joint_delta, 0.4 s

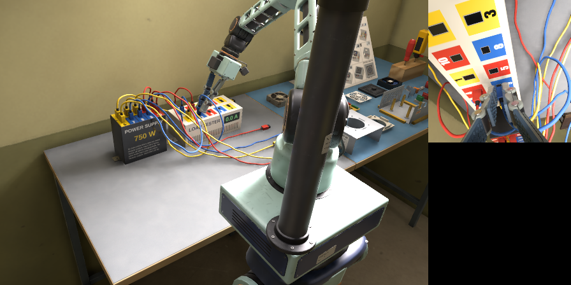R joints 44 54 32 82 3 59 -114, 563 -96 121, 1 51 -86, -100 0 -2, 11. Torso joints 439. Base. Camera -370 523 717, 67 -49 -55, -56 -82 4

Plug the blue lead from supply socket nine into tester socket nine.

R490518491495492486502489 B500500500
